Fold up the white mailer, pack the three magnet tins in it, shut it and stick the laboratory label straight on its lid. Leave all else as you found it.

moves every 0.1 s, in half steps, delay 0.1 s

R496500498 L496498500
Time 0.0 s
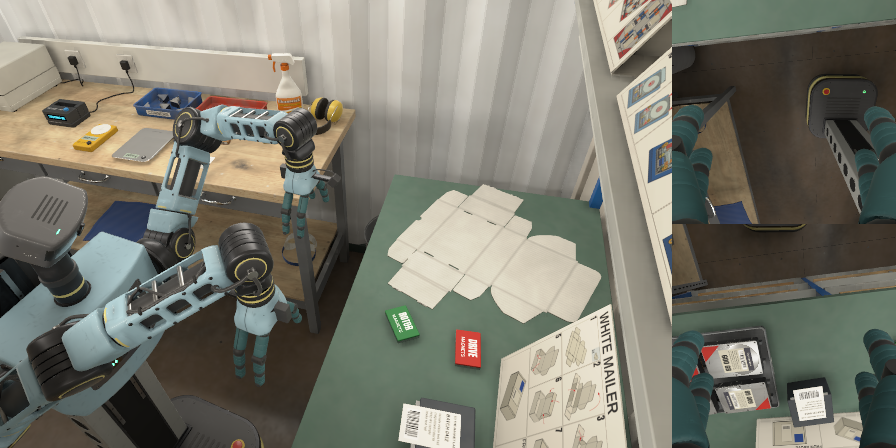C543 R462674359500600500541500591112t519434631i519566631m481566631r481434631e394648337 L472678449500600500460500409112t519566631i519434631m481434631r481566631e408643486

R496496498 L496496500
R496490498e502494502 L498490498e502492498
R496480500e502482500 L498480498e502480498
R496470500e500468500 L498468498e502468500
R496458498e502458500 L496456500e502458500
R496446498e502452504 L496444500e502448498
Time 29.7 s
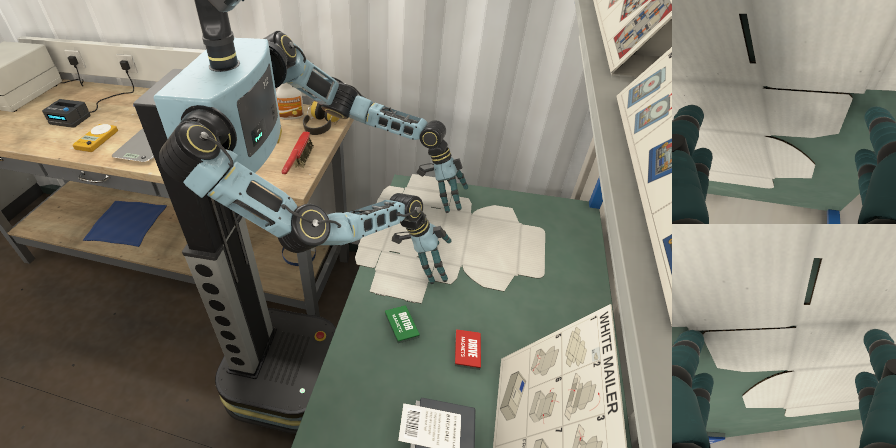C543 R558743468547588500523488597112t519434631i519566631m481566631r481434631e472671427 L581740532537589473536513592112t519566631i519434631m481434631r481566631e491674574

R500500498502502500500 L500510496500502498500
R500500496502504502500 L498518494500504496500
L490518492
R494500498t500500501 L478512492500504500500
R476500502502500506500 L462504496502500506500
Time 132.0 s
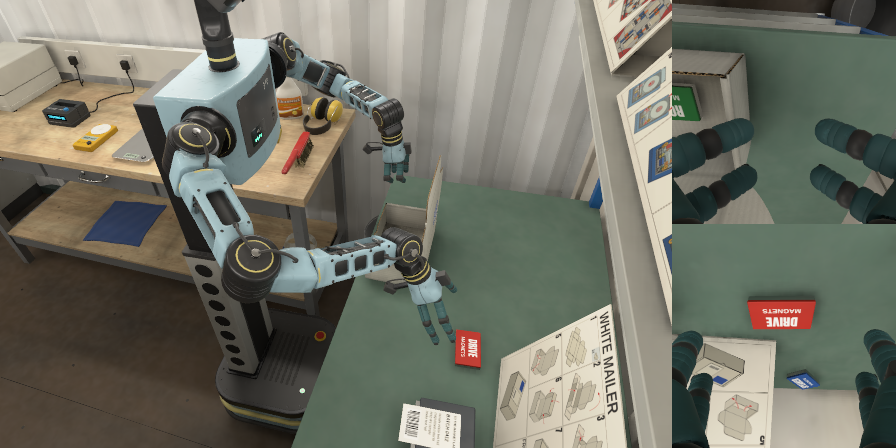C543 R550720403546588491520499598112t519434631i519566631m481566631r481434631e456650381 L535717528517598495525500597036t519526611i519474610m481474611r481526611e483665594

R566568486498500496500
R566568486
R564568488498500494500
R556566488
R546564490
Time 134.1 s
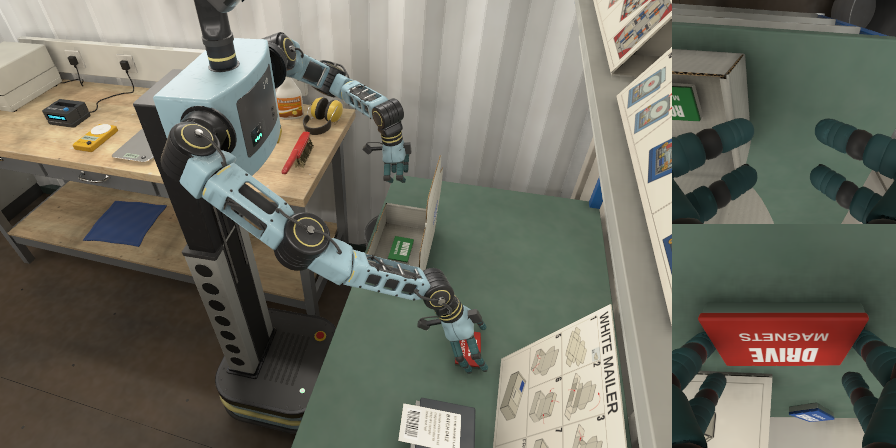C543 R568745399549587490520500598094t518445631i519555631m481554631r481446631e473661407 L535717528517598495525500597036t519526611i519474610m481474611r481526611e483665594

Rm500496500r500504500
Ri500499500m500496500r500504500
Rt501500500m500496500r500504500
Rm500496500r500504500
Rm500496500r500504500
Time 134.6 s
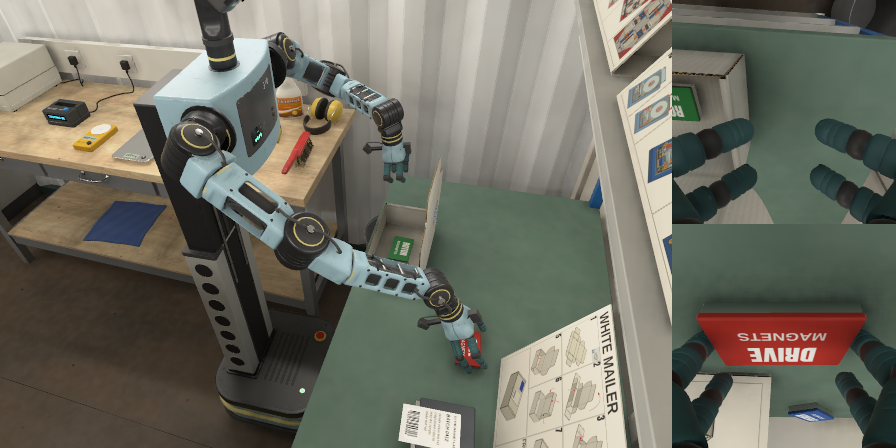C543 R568745399549587490520500598094t518444631i519554631m481547631r481453631e473661407 L535717528517598495525500597036t519526611i519474610m481474611r481526611e483665594

Rm500496500r500504500
Rm500496500r500504500
Rm500496500r500504500
Rm500496500r500504500
Rm500496500r500504500
Rm500495500r500504500
Rm500495500r500504500
Rm500495500r500505500
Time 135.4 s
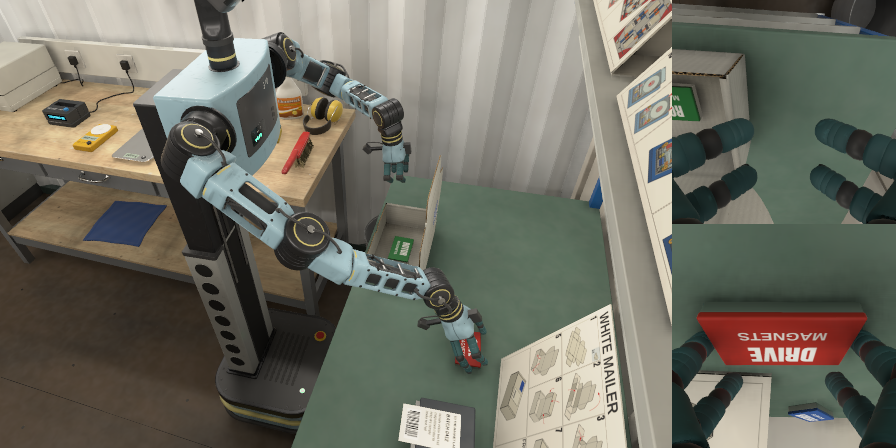C543 R568745399549587490520500598094t519444631i519554631m481540631r481460631e473661407 L535717528517598495525501597036t519526611i519474610m481474611r481526611e483665594

Rm500495500
Rm500495500r500505500
Rm500495500r500505500
Rm500495500r500505500
Rm500495500r500505500
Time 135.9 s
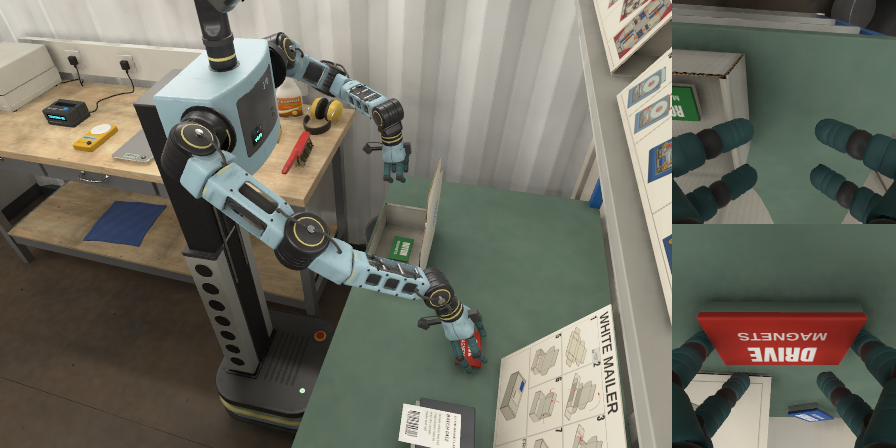C543 R568745399549587490520500598094t519444631i519554631m481533631r481466631e473661407 L535717528517598495525500597036t519526611i519474610m481474611r481526611e483665594

Rm500495500r500505500
Rm500495500r500505500
Rm500494500r500505500
Rm500494500r500506500
Rm500494500r500506500
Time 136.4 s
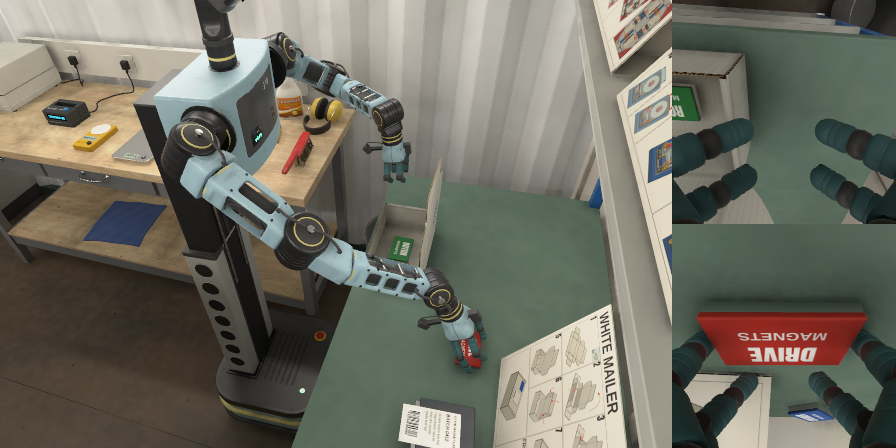C543 R568745399549587490520500598094t519444631i519554631m481526631r481473631e473661407 L535717528517598495525500597036t519526611i519474610m481474611r481526611e483665594

Rm500494500r500506500
Rm500494500r500506500
Rm500494500r500506500
Rm500494500r500506500
Rm500494500r500506500
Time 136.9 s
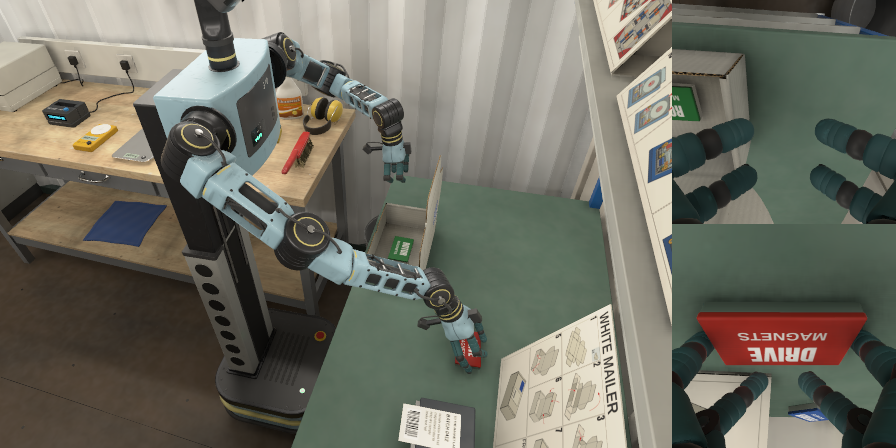C543 R568745399549587490520500598094t519444631i519554631m481517631r481481631e473661407 L535717528517598495525501597036t519526611i519474610m481474611r481526611e483665594

Rm500494500r500506500
Rm500494500r500506500
Rm500494500r500506500
Rm500494500r500506500
Rm500494500r500506500
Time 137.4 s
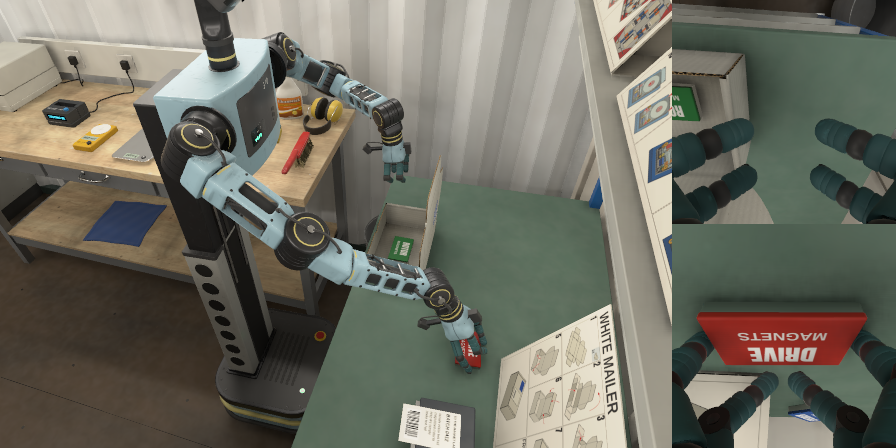C543 R568745399549587490520500598094t519444631i519554631m481508631r481490631e473661407 L535717528517598495525501597036t519526611i519474610m481474611r481526611e483665594

Ri500498500m500498499
Rt500511502i500482502m500486493r500514493
Rt500523501i500464498m500474482r500526482
Rt500532499i500452493m500466473r500534473
hold
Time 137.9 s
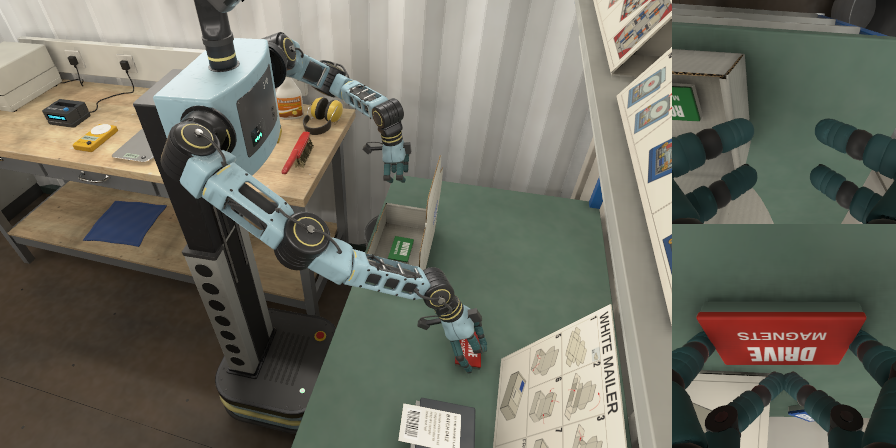C543 R568745399549587490520500598089t518446632i519551631m481505630r481495630e473661407 L535717528517598495525500597036t519526611i519474610m481474611r481526611e483665594

Rt500531499i500452492m500466474r500533475
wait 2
R496474500
R496446500e488472450
R496406500
R490382500
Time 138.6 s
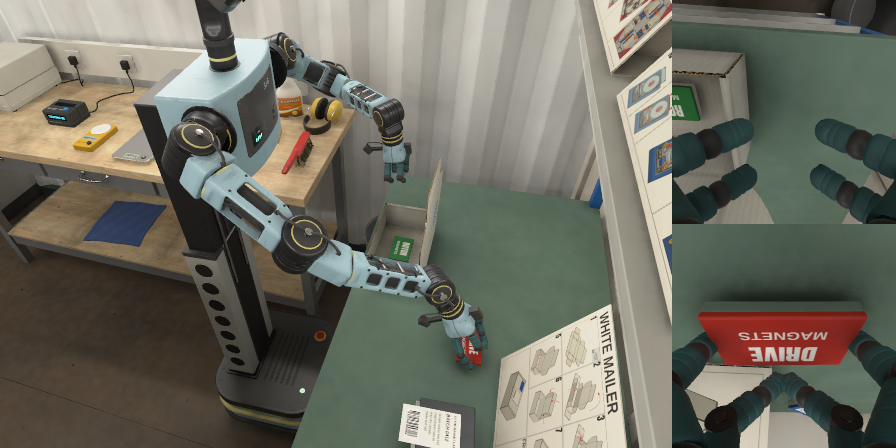C543 R568739399549587490520500598088t518447631i519551631m481504630r481495630e471658400 L535717528517599495525501597036t519526611i519474610m481474611r481526611e483665594

R474380508
R454394518502502504500
R426424534502502508500
R402450546504504512500
R382470557504504514500
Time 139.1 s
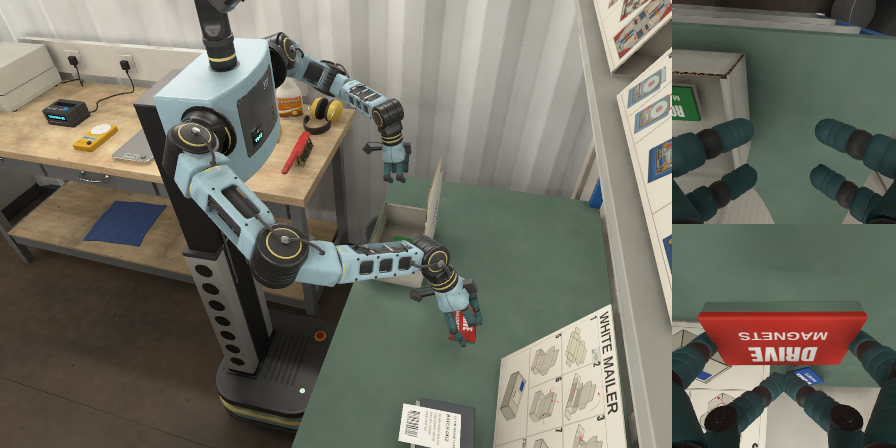C543 R558721403546588490521500598088t518447631i519551631m481504630r481495630e463650386 L535717528517598495525500597036t519526611i519474610m481474611r481526611e483665594

R372482561504504516500
R368488563504504516500e450488460
R366490565504504516500e456488466
R370490567504504516500
R376492569504504516500
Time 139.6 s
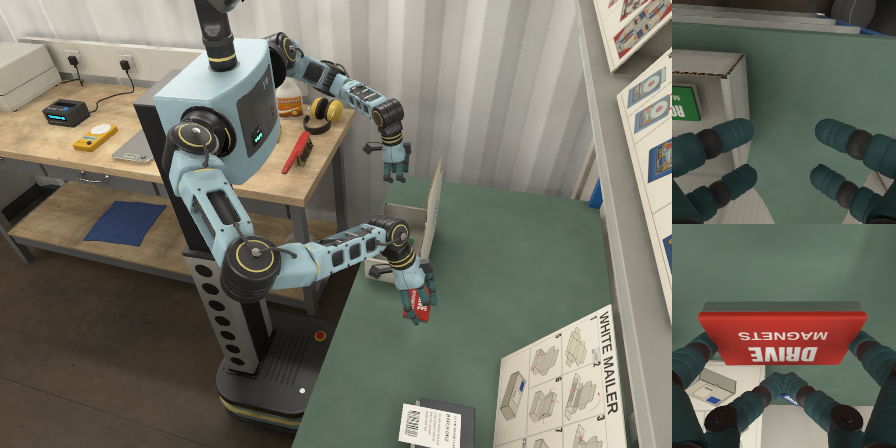C543 R533718416538592491524499597088t518447631i519551631m481504630r481495630e452648378 L535717528517598495525500597036t519526611i519474610m481474611r481526611e483665594

R398492576504504516500
R422494588504504516500
R458494602504502516500
R490496614504502516500
R519496626504502514500
